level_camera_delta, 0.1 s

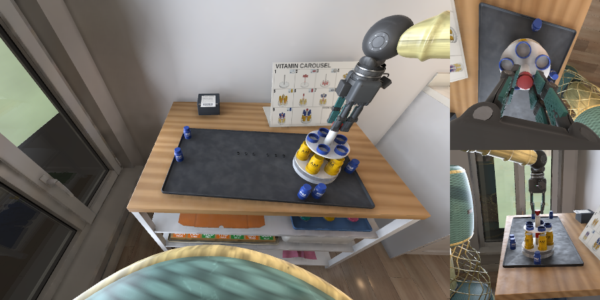R 364 341 460, 0 100 0, -14 0 -99, 29. Camera 1371, 0 71 70, 100 0 0

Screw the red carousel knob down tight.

R500500500500501500513
